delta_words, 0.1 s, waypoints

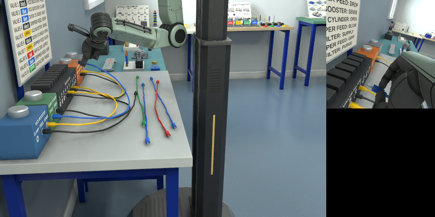R -334 324 1417, -41 90 15, 0 -17 99, 0, tips 22 42 129, 24 68 131, 8 54 78, -14 51 69. Base. Camera 1357, 0 35 94, 100 1 0

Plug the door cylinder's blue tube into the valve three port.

R right 7 down 22 near 17 ccw 3 tipright 2 close 1t503517491i504484490m500500500r500500500 B500500500
